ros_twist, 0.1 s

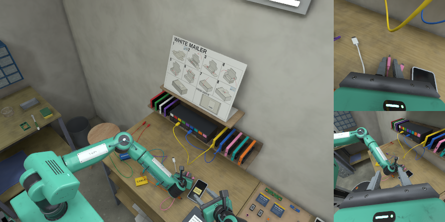R 493 -336 354, 31 83 -47, 94 -34 0, 50. L 693 -116 15, 79 25 -56, 30 -95 0, 19. Base. Camera 72 -541 1256, 52 50 -69, 69 -73 -1

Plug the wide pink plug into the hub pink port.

right_twist: {linear: {x: 0.000, y: 0.000, z: 0.000}, angular: {x: 0.00, y: 0.00, z: 0.00}}
right_gripper: {position: 0.050}
left_twist: {linear: {x: 0.002, y: 0.004, z: 0.007}, angular: {x: 0.00, y: 0.00, z: 0.00}}
left_gripper: {position: 0.000}
cmd_vel: {linear: {x: 0.000, y: 0.000}, angular: {z: 0.00}}
